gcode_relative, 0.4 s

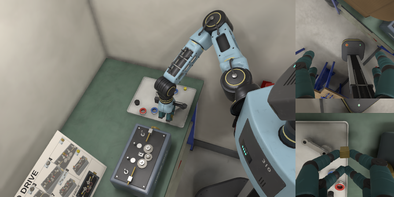R 270 -408 925, -1 0 -100, 58 81 0, 12, tips 19 -14 130, 19 14 131, -19 5 130, -19 -6 130. L 378 161 1217, 0 0 -100, 0 -100 0, 112, tips 19 66 131, 19 -66 131, -19 -66 131, -19 66 131. Base. Camera 419 207 1978, -7 -57 -82, -96 25 -10

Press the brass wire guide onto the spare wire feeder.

T1 G91 G1 X41.5 Y36.8 Z73.3 A0.0 B-0.2 C-0.1 S0.0
